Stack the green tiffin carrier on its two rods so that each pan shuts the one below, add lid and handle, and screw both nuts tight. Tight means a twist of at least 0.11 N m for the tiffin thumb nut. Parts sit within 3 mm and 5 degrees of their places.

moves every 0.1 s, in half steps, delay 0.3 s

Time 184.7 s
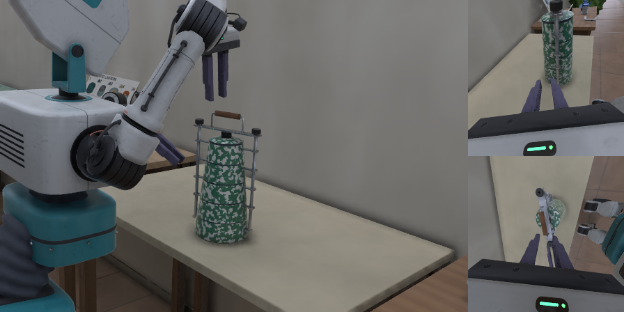C514 R498550596507596526425523438047e493504502 L469603630577556471465500406042e366620644

R517496485 L500500500
hold
R498500501
hold
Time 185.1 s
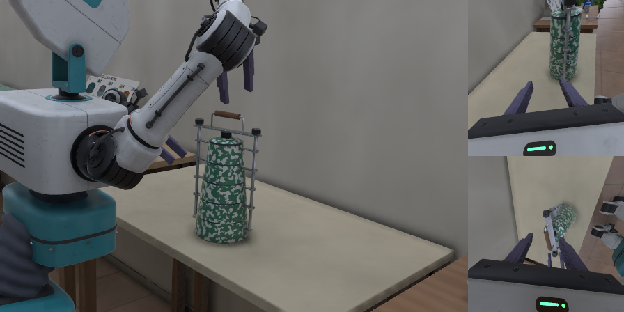C514 R508547587512591541426535442070e500510488 L468603634577557471465501407070e365619645

hold
hold
hold
hold
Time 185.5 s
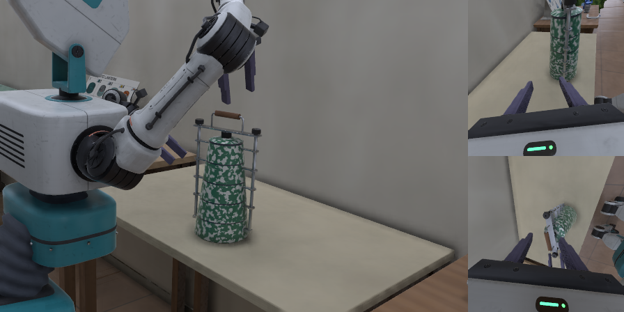C514 R509547587512591541427536442070e500510488 L468603634577557471465501406070e365619645

hold
hold
hold
hold
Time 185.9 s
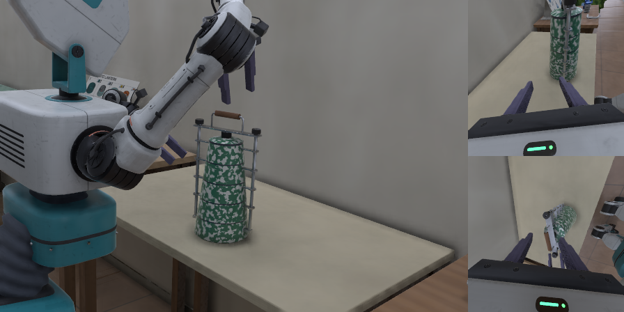C514 R509547587512591540427535442070e500510488 L468603634577557471465501406070e365619645

hold
hold
hold
hold
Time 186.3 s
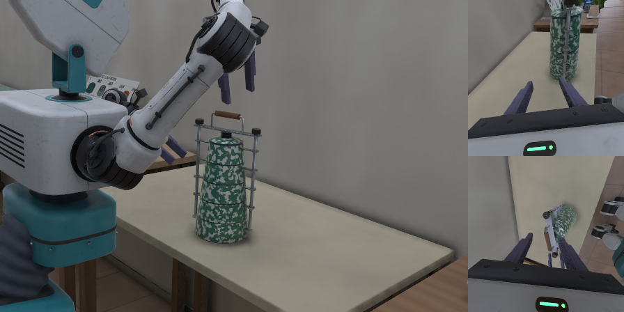C514 R509547587512591540427535442070e500510488 L468603634577557471465501406070e365619645

done
